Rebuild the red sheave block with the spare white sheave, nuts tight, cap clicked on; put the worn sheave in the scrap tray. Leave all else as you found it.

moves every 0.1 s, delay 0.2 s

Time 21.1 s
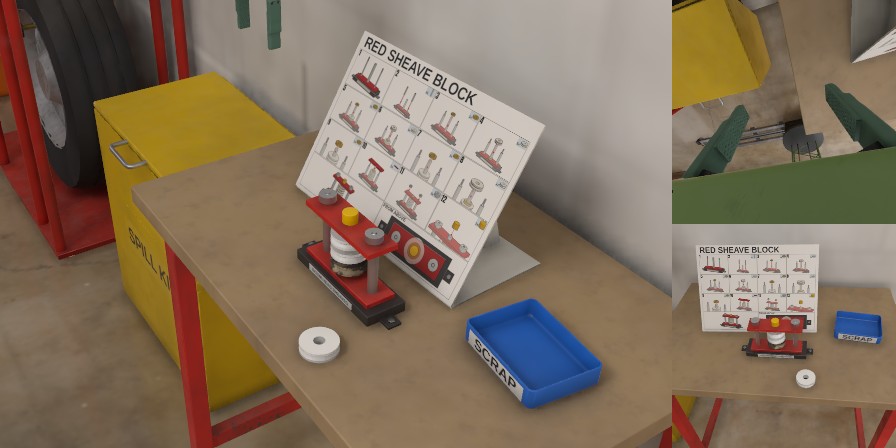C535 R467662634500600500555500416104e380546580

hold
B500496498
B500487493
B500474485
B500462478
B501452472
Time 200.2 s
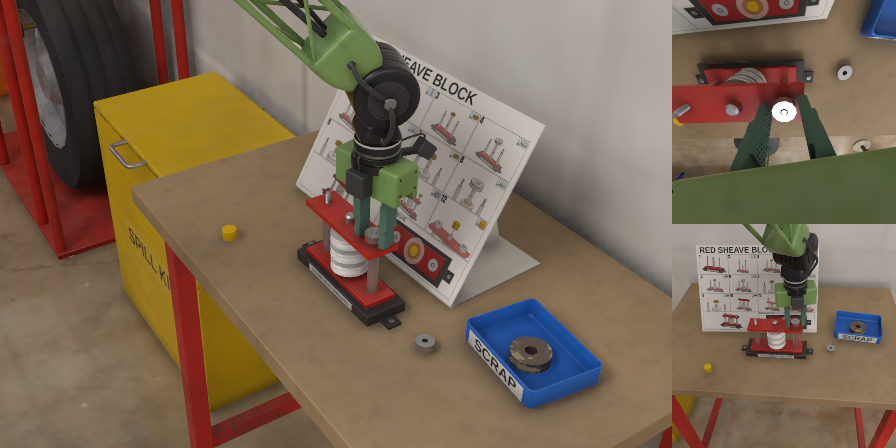C535 R517688507500600500582500442035e431550489

R500500500500459500500
R500500500500458500500
R500500500500458500500
R500501500500459500500
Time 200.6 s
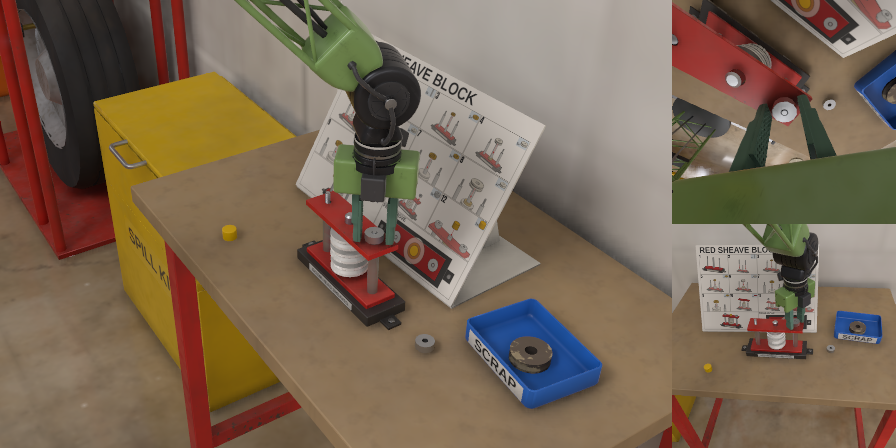C535 R517688507500600500600500508035e431550489

R500500500500459500500
R500499500500459500500
R500500500500459500500
R500500500500458499500
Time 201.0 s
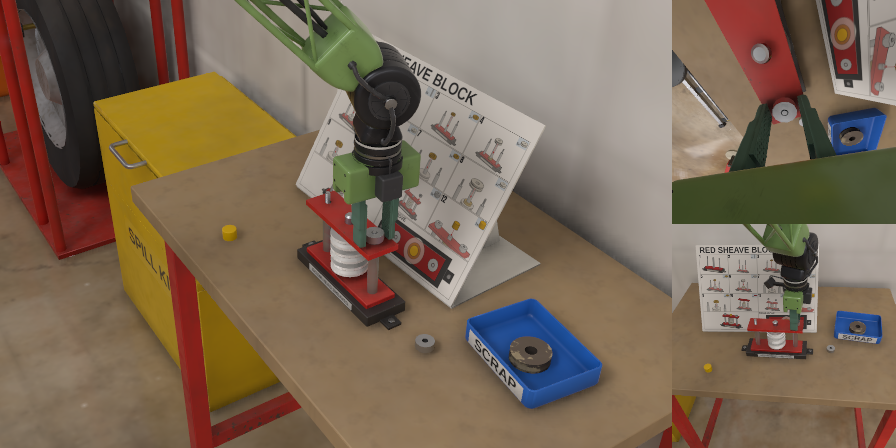C535 R517688507499600500581500558035e431550489

R500500500500458500500
R500500500500459500500
R500501500500459500500
R500500500500469500465
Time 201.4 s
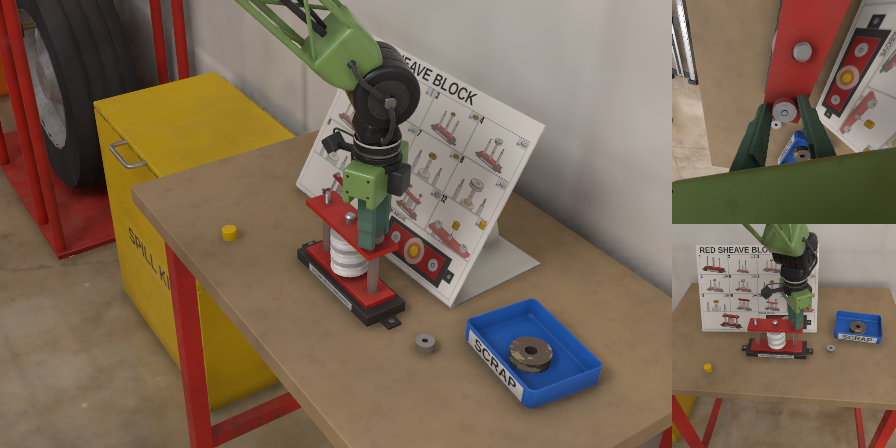C535 R517688507500600500533500595035e431550489

R500499500500488500500
R500500500500510500500
R500500500500528500500
R500500500500538500500
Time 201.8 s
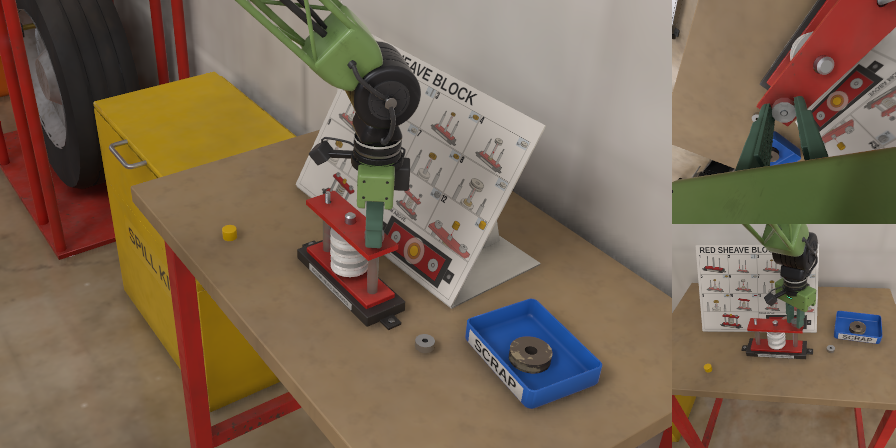C535 R517688507500600500518500598026e431550489

R500500500500541500500
R500500500500541500500
R500500500500541500500
R500500499500541500500
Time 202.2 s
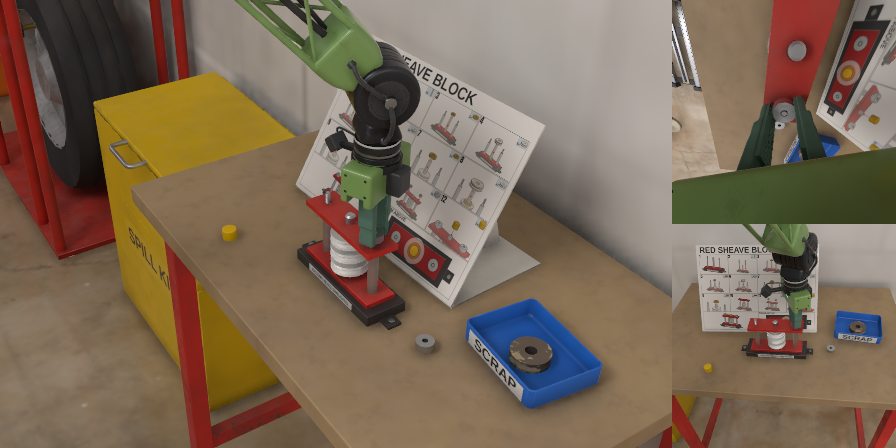C535 R517688508500600500571500571025e431550489

R500500499500541500500
R500500499500541500500
R499500499500541500500
R499500499500541500500
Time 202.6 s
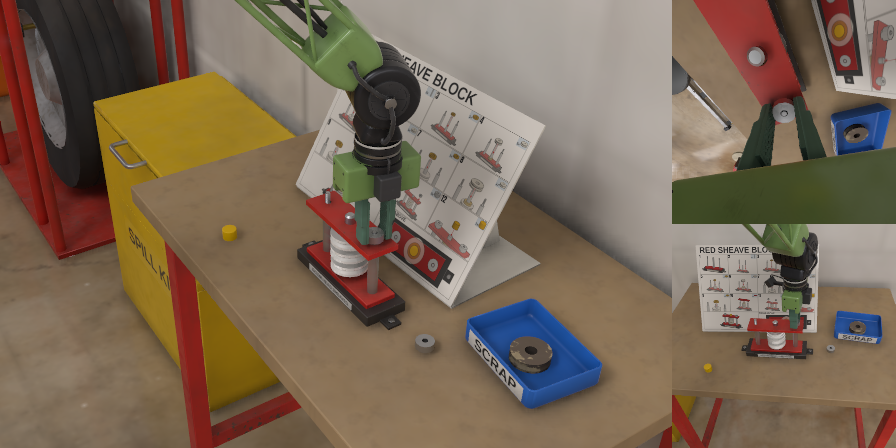C535 R517688508500600500597500525025e431550489

R499500499500540500500
R499500499500540500500
R499500499500541500500
R499500499500541500500
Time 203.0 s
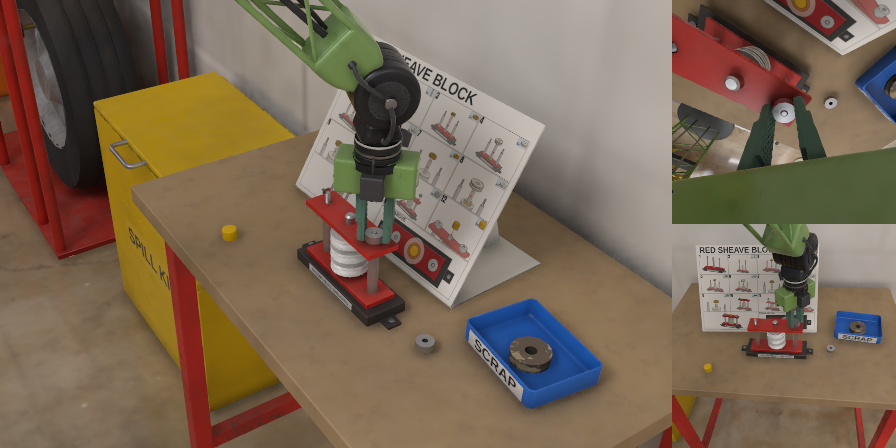C535 R517688508500600500591500458025e431550489

R499500499500541500500
R499500499500541500500
R499500499500541500500
R499500499500541500500
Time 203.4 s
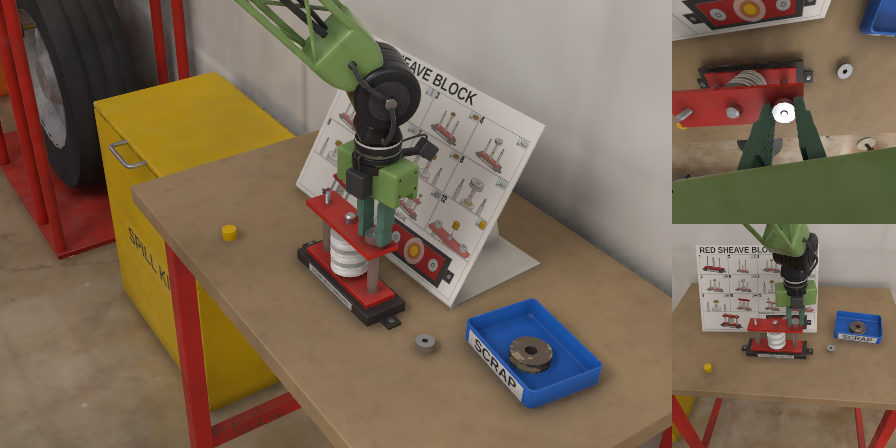C535 R517688507500600500551500414025e431550489

R498500499500541500500
R498500499500541500500
R498500500500541500500
R498500500500540501500
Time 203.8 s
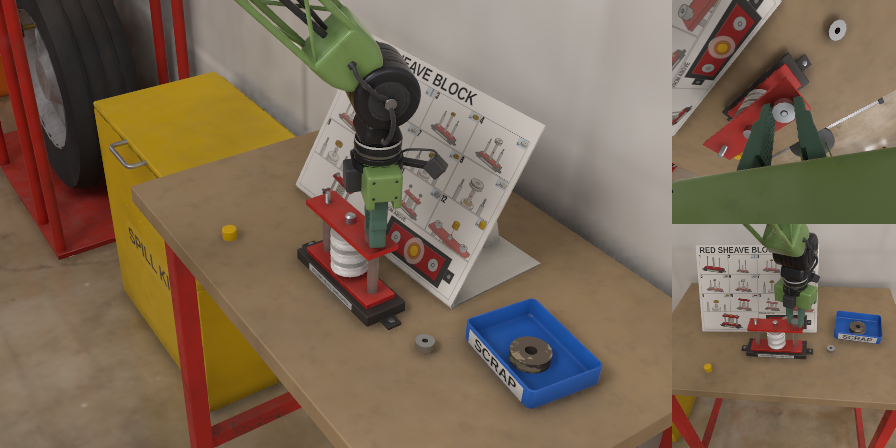C535 R517688507500600500492500400025e431550489

R498500500500540501500
R498500500500541500500
R498500500500541500500
R498500500500541501500
